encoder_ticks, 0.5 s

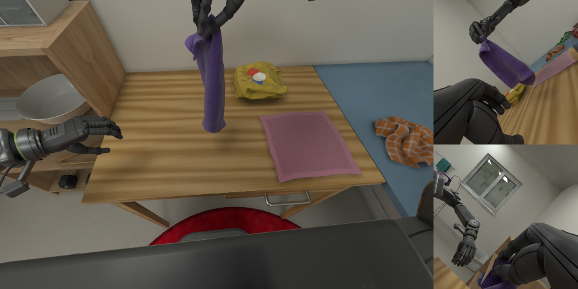R joints 137 39 -127 98 16 51 96, 444 -16 1131, -7 56 -83, -10 82 56, 0, tips 14 33 105, 19 43 106, 2 40 105, -11 38 102, -24 39 92. L joints 123 105 -130 132 138 -37 -65, 371 227 922, 26 -50 -82, -37 74 -57, 40, tips 13 -13 104, 18 -66 105, 4 -66 105, -10 -66 102, -23 -68 92. Torso joints 604. Base. Head -6 57. Camera 122 -6 1265, 54 -5 -84, -10 -100 0
3609,2488,606,3166,2230,2634,3142,0,14,33,105,19,43,106,2,40,105,-11,38,102,-24,39,92,3446,3240,572,3548,3617,1624,1309,40,13,-13,104,18,-66,105,4,-66,105,-10,-66,102,-23,-68,92,604,0,0,2048,1983,2700

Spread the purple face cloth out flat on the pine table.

3586,2445,625,3139,2242,2615,3141,0,16,58,93,16,27,99,4,33,101,-11,38,103,-24,39,92,3445,3270,586,3532,3623,1580,1295,40,13,-13,104,18,-66,105,3,-66,105,-10,-66,102,-23,-68,92,604,0,0,2048,1983,2698
